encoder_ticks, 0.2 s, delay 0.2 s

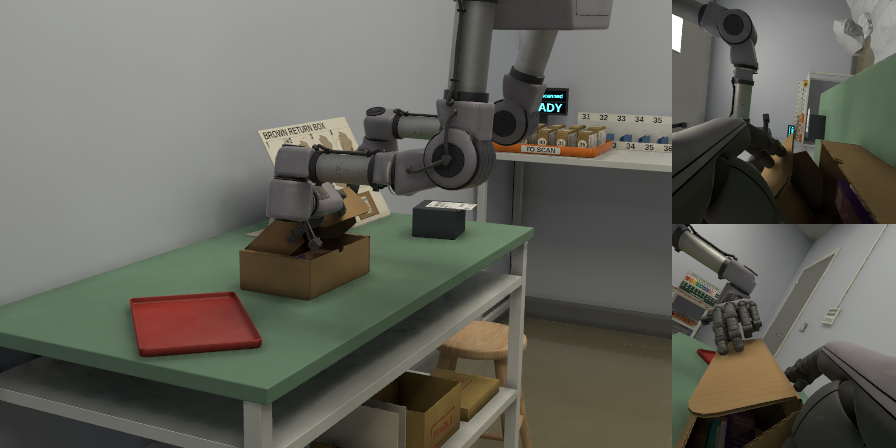R joints 11 3 80 74 -80 -79, 463 -73 993, 3 56 -83, 26 79 55, 96, tips 16 -8 123, 26 103 125, 5 105 125, -11 40 66, -27 38 59. L joints -5 5 94 82 -76 -135, 415 69 993, 60 -56 -57, 40 83 -40, 96, tips 16 12 123, 26 -106 124, 5 -104 125, -11 -41 66, -27 -37 59. Torso joints 690. Base. Camera -539 1656 1379, 49 -85 -21, -87 -50 0
2173,2086,2955,2887,1132,1153,96,16,-8,123,26,103,125,5,105,125,-11,40,66,-27,38,59,1994,2100,3119,2980,1186,512,96,16,12,123,26,-106,124,5,-104,125,-11,-41,66,-27,-37,59,690,0,0,2048

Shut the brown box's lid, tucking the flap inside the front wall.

2172,2087,2944,2893,1130,1137,95,16,-6,123,26,105,124,5,105,125,-11,40,66,-27,38,59,1992,2101,3113,2979,1184,497,96,17,10,124,26,-104,125,5,-104,125,-11,-41,66,-27,-37,59,689,0,0,2048
